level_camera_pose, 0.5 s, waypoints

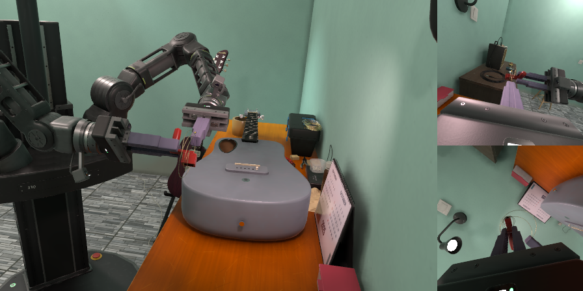R -79 242 633, 99 5 -12, 5 74 67, 13. L -37 244 701, -14 15 -98, -99 -5 13, 0. Camera 1265, 2 34 94, 100 -4 0
R480560408599505488505574567013 L491561425486515402401495513000

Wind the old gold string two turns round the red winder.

R481562408599488488516582555000 L491560424488514402401511513000
